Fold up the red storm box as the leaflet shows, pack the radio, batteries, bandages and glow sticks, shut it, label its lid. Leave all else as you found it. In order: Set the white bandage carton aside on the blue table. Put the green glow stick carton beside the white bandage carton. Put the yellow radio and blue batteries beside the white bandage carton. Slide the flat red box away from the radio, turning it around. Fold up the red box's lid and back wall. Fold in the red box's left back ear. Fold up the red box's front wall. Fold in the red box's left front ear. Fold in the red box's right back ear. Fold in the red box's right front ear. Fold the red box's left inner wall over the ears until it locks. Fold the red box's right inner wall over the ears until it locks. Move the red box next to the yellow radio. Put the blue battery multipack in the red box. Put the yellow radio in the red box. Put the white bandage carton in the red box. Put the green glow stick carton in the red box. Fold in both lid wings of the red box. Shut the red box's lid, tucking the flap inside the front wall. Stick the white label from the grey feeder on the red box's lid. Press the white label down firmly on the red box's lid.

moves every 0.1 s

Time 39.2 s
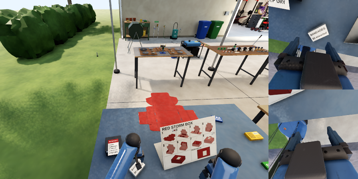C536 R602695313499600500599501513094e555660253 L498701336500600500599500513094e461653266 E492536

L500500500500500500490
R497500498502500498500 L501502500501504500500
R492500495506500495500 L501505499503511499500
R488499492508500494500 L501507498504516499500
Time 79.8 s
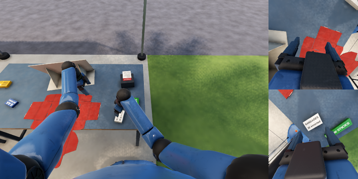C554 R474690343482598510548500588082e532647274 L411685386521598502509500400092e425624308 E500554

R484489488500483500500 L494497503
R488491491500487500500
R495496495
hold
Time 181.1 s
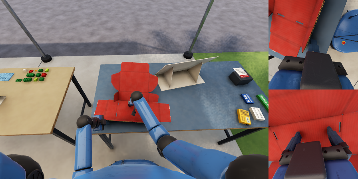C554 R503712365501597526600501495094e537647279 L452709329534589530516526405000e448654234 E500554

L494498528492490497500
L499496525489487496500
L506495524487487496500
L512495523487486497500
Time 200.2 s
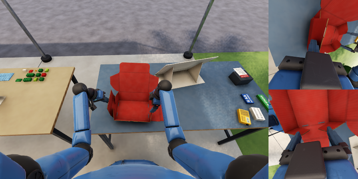C554 R530691355479598503505498600093e550649275 L456682358547586520588453495000e441651270 E500554

L522497500501500516500
L513498501501500510500
L504500501
hold
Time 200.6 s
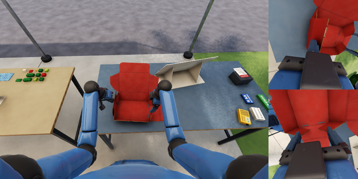C554 R529691354479598503505498600093e550649275 L462681357532592521595468495000e445651269 E500554

hold
hold
hold
L501501502
L501501503
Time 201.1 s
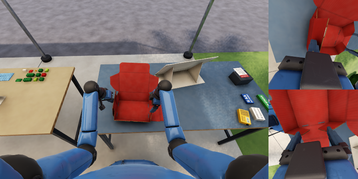C554 R530691354479598503506498600093e550649275 L462681357532592521595468495000e445651269 E500554

hold
L500501502
hold
R499507500498500500460 L500501501500500500540
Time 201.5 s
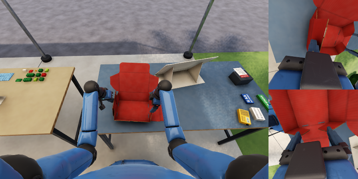C554 R530691354479598503506498600093e550649275 L462681358532592521595468495000e445651270 E500554

R500509500498500500460 L500501501500500500540
R500511500498500500460 L500501501500500500540
R499514500 L500501502500500500540
R497516500498500500460 L501502502499500500533
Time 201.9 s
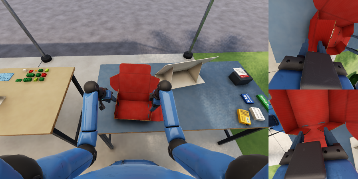C554 R529692355479598502506499600064e550649275 L462681358532592521595468495040e445651270 E500554

R496517500499500500460 L501504502499500502500
R496518500499499500460 L500507502498500504500
R495517500499499500469 L500508502498501505500
R494515500 L501508503499501505500
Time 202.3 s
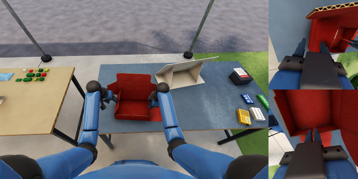C554 R528697354479598502505499600009e550649275 L462684358527594518596474494051e446651270 E500554

R496510500 L501505502
R497509500499500501500
hold
hold
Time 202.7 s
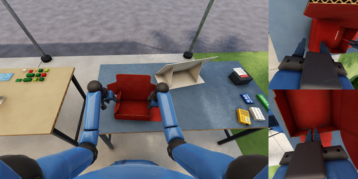C554 R527697355479598501505500600009e549649275 L461684358526595519597475494052e446651271 E500554

hold
L506511501496500506500
L511519502493501512500
L512524502492502514500
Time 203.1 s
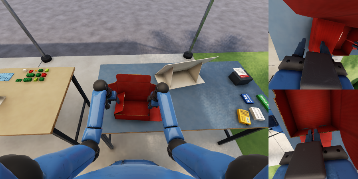C554 R527697355479598502505500600009e549649276 L464688359516598512599484494052e447650274 E500554

L509525502493501514500
L504527501496500512500
L501528501499500509500
L499531501
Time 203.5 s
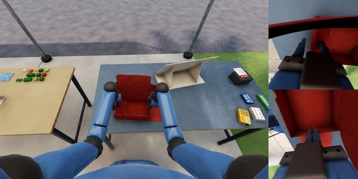C554 R527697355479598501505500600008e549649276 L467699359502600507600499494052e451649277 E500554

L498532501
L498531501
L498528501500500501500
L498517501
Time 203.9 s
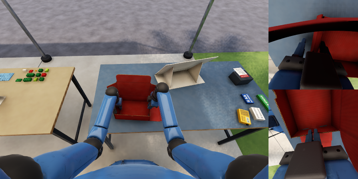C554 R527697354478598501505500600008e549649275 L466710358501600507600499495052e451649276 E500554

L499506501
hold
hold
L500501501500500501460
L500501501500500501460
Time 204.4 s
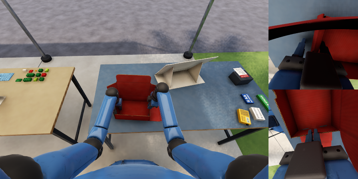C554 R527697354478598501505500600008e549649275 L466711358500600507600500495052e451649276 E500554

L500501502500500500460
hold
hold
L500500502500500500460
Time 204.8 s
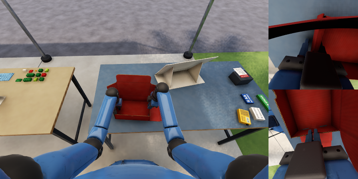C554 R527697354478598501505500600008e549649276 L466711358501600507600500495025e451649276 E500554

hold
hold
hold
hold
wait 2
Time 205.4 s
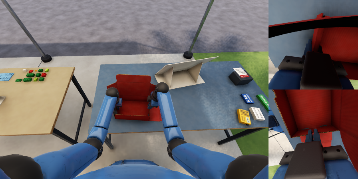C554 R527697354478598501505500600008e549649275 L466711358500600507600500495014e451649276 E500554

hold
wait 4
L499499501
L498499501
L497499501
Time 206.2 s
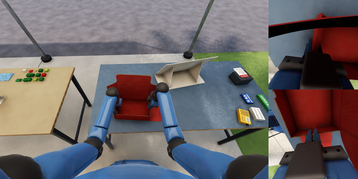C554 R526697354478598501505500600008e549649275 L466711358500600507600501495013e451649276 E500554

L496499502
L496500502
hold
L497500501
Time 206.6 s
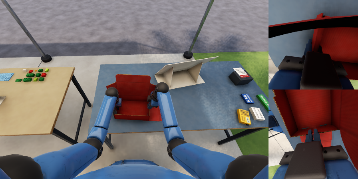C554 R526697354478598501505500600008e549649275 L465711358500600507600501495013e451649275 E500554

hold
hold
hold
L497500501
L496500502
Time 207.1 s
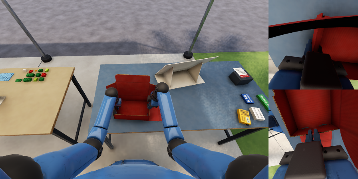C554 R526697355478598501505500600008e549649275 L464711358500600508600501495013e451649275 E500554

L496500501
L497500501
hold
hold
L497500501
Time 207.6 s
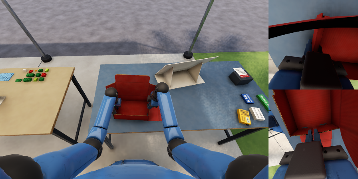C554 R526697355478598501505500600009e549649275 L464711358500600508600500495013e450649275 E500554

L496500501
L496500501
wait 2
L498501501499500500504
L499503500
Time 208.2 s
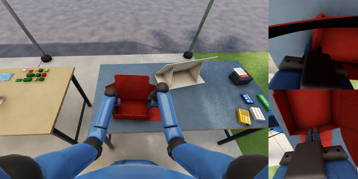C554 R526697355478598501505500600009e549649275 L463711358500600508600500495013e450649275 E500554

L499504500
L499506500
L499508500
L499511500
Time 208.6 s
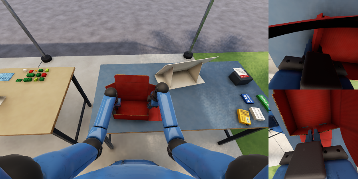C554 R526697355478598502505499600008e549649276 L463711359500600508600500495013e450649276 E500554

L499513500
L499514500499500500504
hold
L499510499
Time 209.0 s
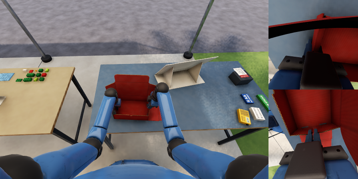C554 R526697355478598502505499600008e549649276 L464713359501600508600500495013e450649276 E500554

hold
hold
L499504499499500500513
L499498499
L501495500
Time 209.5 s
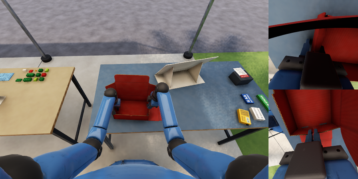C554 R527697354478598501505500600008e550649275 L463712358501600507600499495027e451649275 E500554

L501490501
L501475501498500501500
L500460501497500501500
L501456502497500501500
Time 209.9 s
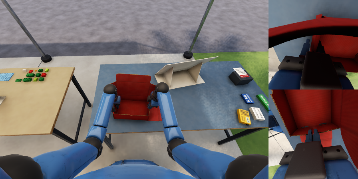C554 R527697355478598501505500600008e549649275 L463701358500600505600500495027e451649277 E500554

L503461501496500503500
L510478501497500508500
L516498500498500512500
L512510500499500509500
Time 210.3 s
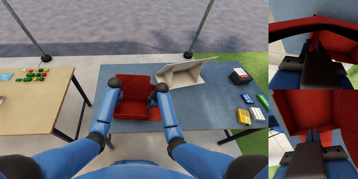C554 R527697355479598501505500600008e550649275 L468691358489599501599511495026e455646281 E500554

L504514501499500504500
L500510501
hold
hold
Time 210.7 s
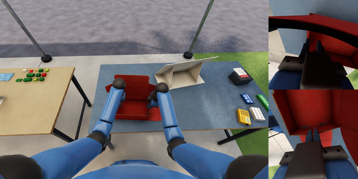C554 R527697355478598502505500600008e549649276 L468694358485599501599515496027e456646282 E500554

hold
hold
hold
hold
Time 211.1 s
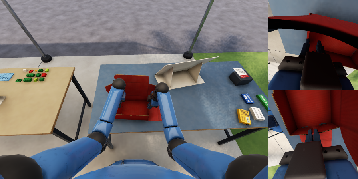C554 R527697355478598501505500600008e549649276 L468694358485599501599515496027e456646282 E500554

hold
hold
hold
L498499502500500497500
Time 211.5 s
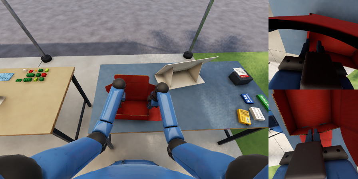C554 R527697355478598501505500600008e549649276 L468694358485599501599515496027e456646282 E500554

L496492502500500495500
L490491502501500491500
L486496501501500488500
L490511501501500491500
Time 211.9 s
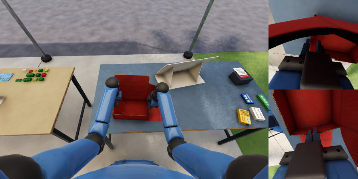C554 R527697354478598501505500600008e549649275 L464691358497600502600503496026e452647280 E500554

L496525502502500496500
L500531501502500499500
L501531500502500500500
L500532501502500501500
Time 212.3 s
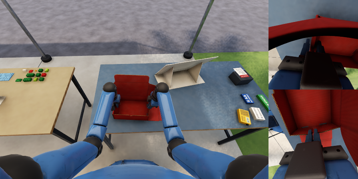C554 R527697355478598501505500600008e549649275 L464702358501600505600499496027e450648277 E500554

L499530501502500501500
L499519501502500500500
hold
L500501501
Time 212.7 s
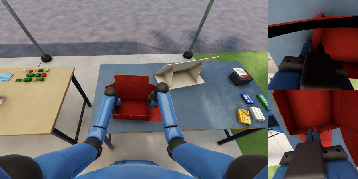C554 R527697355478598501505500600008e549649275 L464710358500600507600500496027e450649275 E500554

L500501501
L500501501500500500473
hold
L499501501
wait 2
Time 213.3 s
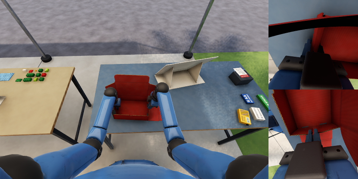C554 R527697355478598501505500600008e549649275 L463711358501600507600500496014e450649275 E500554

hold
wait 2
L499499501
hold
L498499501
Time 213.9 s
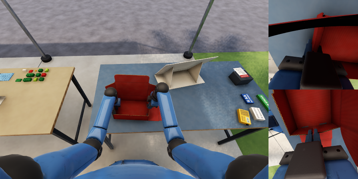C554 R526697355478598501505500600008e549649275 L463710358500600507600500496013e450649275 E500554

hold
L498499501
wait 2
L498502501
L498505501
L498506501
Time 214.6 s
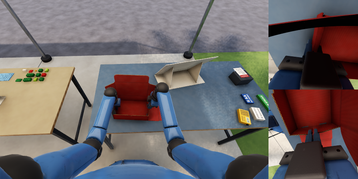C554 R526697355478598501505500600008e549649275 L463711358500600507600500496013e450649275 E500554

L498508501
L498511501
L498514501
L498517501
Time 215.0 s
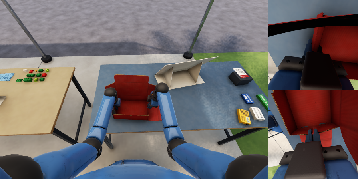C554 R526697356478598502505499600007e549649276 L463711359500600508600500496013e450649276 E500554

L498518501
L498512500
L499507500
L499506500
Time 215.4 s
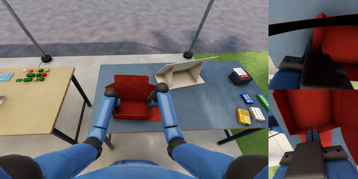C554 R526697355478598502505500600008e549649276 L463712359500600509600500496013e450649275 E500554

hold
hold
L499505500498500500513
hold
hold
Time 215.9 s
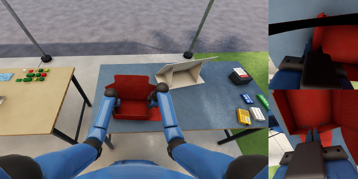C554 R527697355478598501505500600008e549649275 L463712358500600508600500496022e450649275 E500554

L499505500
hold
hold
hold
hold
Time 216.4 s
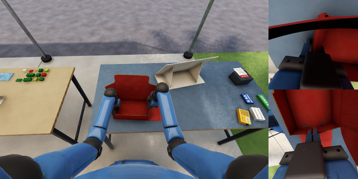C554 R527697355478598501505500600008e549649275 L463713358500600507600500496026e450649276 E500554

L501500502507500500500
L501497504514500499500
L501494504516500499500
L501493504516500499500
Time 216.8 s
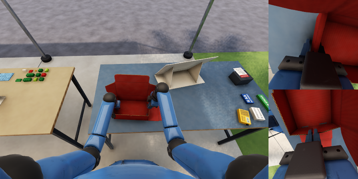C554 R527697355478598501505500600008e549649275 L463710359501597526600500496026e449652267 E500554

L500493504516500499500
L500493504516500500500
L500492504516500500500
L500493503515500499500
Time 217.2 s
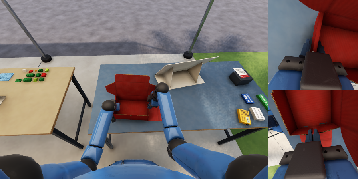C554 R527697355478598501505500600008e549649275 L463707360502587549600500496026e447654255 E500554

L500496502509500499500
hold
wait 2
L500501501500500500474
hold
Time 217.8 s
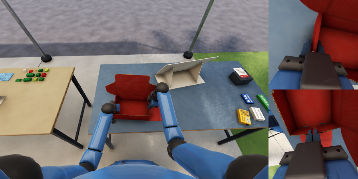C554 R527697354478598501505500600008e549649275 L463706360503585553600500496026e447654251 E500554

hold
hold
hold
hold
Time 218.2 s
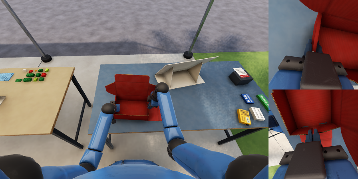C554 R527697354478598501505500600008e549649275 L463706360502585553600500496013e446654251 E500554

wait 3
L499500501
hold
hold
L499503501
L499505501
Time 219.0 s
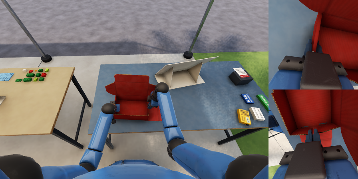C554 R527697355478598501505500600008e549649275 L463707361502585553600500496013e447654251 E500554

L499507502
L499509502
L499512502
L499516503
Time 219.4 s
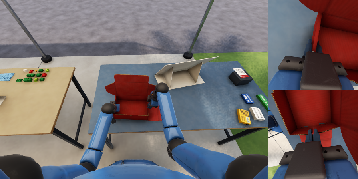C554 R526697356478598502505499600008e549649276 L463707362502584554600500496013e446654253 E500554

L499519503
L499522503
L499522503
hold
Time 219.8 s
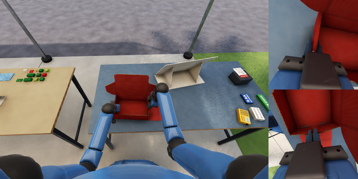C554 R526697356478598503506499600007e549649277 L463708362503584554600500496013e446654253 E500554

hold
L499521503499500500510
L499521503499500500504
hold
hold
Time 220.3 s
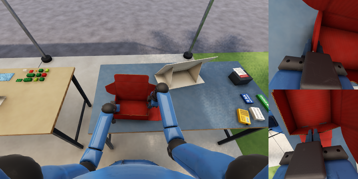C554 R526697356478598502505499600007e549649276 L463709362503585552600499496018e447654254 E500554

hold
hold
L499517505502500501500
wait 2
R500506500 L499506503
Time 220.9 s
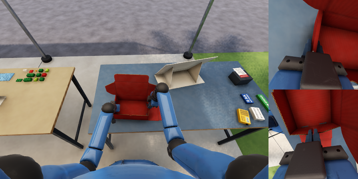C554 R527697356478598502505499600007e549649277 L463709362503586551600499495017e447654254 E500554

R500504500 L499498502501500501500
R500502500 L500498501496500501500
R500500500 L500501500490500501500
L500503499486500501500
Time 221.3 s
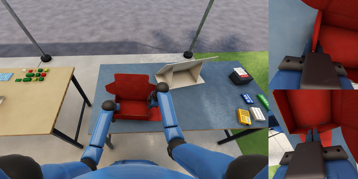C554 R527697354479598501505500600008e549649275 L463708360502590543600500495017e448654255 E500554

L500504497485500501500
R499501500 L500504497484500501497
L500503497484500501496
L500503497484500501509
